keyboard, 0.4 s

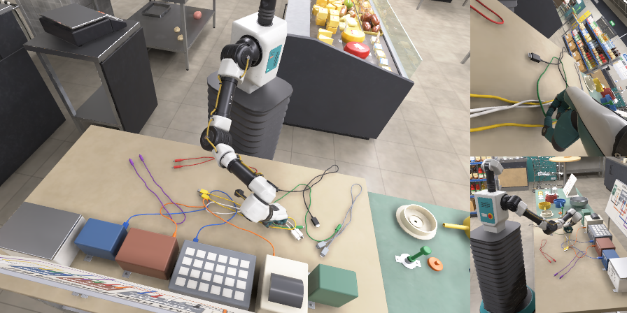R 206 903 449, 13 98 -16, 78 -1 62, 0, tips 18 39 107, 19 52 108, 6 43 66, -9 40 59, -21 39 53. Base. Camera 910, 5 75 66, 100 -7 0

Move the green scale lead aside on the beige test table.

> a23 r29 w12 middle 0 1 -2 ring -1 1 -1 little 0 1 -1
